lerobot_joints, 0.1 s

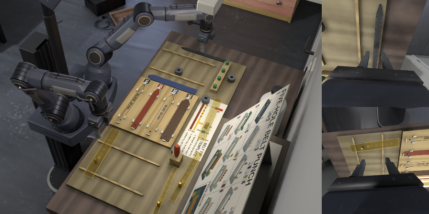R joints -11 2 -6 82 -20 97 3, 387 -297 197, 0 0 -100, 0 100 0, 60. L joints 5 38 -33 48 3 88 -31, 537 471 73, 0 0 -100, 1 100 0, 34. Torso joints 583. Base. Camera 1013 -1100 1524, -27 58 -77, 91 42 1
{"right_j1.pos": -11.2, "right_j2.pos": 2.5, "right_j3.pos": -5.7, "right_j4.pos": 82.0, "right_j5.pos": -20.0, "right_j6.pos": 96.9, "right_j7.pos": 3.2, "right_grip.pos": 54, "left_j1.pos": 5.5, "left_j2.pos": 37.9, "left_j3.pos": -33.1, "left_j4.pos": 48.0, "left_j5.pos": 2.6, "left_j6.pos": 88.2, "left_j7.pos": -31.1, "left_grip.pos": 31, "t1.pos": 583.2, "forward.pos": 0.0, "left.pos": 0.0, "turn_left.pos": 0.0}

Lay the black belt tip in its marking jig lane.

{"right_j1.pos": -11.1, "right_j2.pos": 2.5, "right_j3.pos": -5.7, "right_j4.pos": 82.0, "right_j5.pos": -20.0, "right_j6.pos": 96.9, "right_j7.pos": 3.2, "right_grip.pos": 54, "left_j1.pos": 5.6, "left_j2.pos": 38.0, "left_j3.pos": -33.0, "left_j4.pos": 50.1, "left_j5.pos": 2.6, "left_j6.pos": 85.8, "left_j7.pos": -31.1, "left_grip.pos": 31, "t1.pos": 583.1, "forward.pos": -0.2, "left.pos": 0.2, "turn_left.pos": 0.0}
